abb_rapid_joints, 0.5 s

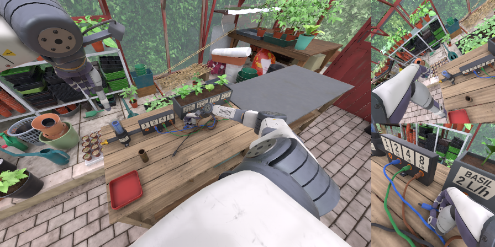R joints 24 61 -43 71 108 -36 -20, 547 -424 794, -3 42 -91, 100 8 0, 0, tips 18 39 104, 19 56 106, 6 43 65, -10 41 58, -21 41 53. L joints 111 12 -83 97 -105 96 -97, 518 -52 1228, 0 0 -100, -100 0 0, 96, tips 15 12 123, 21 -106 124, 4 -106 125, -13 -107 122, -28 -104 102. Torso joints 741. Base. Camera 111 -50 1452, 52 -43 -74, -63 -77 0
T_ROB_R: MoveAbsJ [24.5,61.5,-42.9,71.2,107.6,-36.0,-19.7], vmax, fine, tool0;
T_ROB_R: g_MoveTo 0.0;
T_ROB_R: Set_thumb [18.3,39.2,104.2];
T_ROB_R: Set_index [18.8,56.3,105.6];
T_ROB_R: Set_middle [6.3,43.4,65.1];
T_ROB_R: Set_ring [-9.8,41.1,58.0];
T_ROB_R: Set_little [-21.5,40.9,52.5];
T_ROB_L: MoveAbsJ [111.4,12.2,-82.7,96.7,-104.7,95.5,-97.2], vmax, fine, tool0;
T_ROB_L: g_MoveTo 96.0;
T_ROB_L: Set_thumb [15.0,12.0,123.1];
T_ROB_L: Set_index [21.1,-105.7,124.2];
T_ROB_L: Set_middle [4.0,-106.2,125.3];
T_ROB_L: Set_ring [-12.6,-106.9,121.5];
T_ROB_L: Set_little [-28.2,-104.4,102.2];
Set_torso [741.4];
Set_base [0.0,0.0,0.0];

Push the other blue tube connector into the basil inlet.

T_ROB_R: MoveAbsJ [24.4,61.9,-43.0,71.9,107.4,-36.0,-19.1], vmax, fine, tool0;
T_ROB_R: Set_thumb [19.2,47.4,100.2];
T_ROB_R: Set_index [20.8,47.9,102.1];
T_ROB_R: Set_middle [6.3,44.7,62.6];
T_ROB_R: Set_ring [-10.7,42.4,55.9];
T_ROB_R: Set_little [-21.6,42.1,50.8];
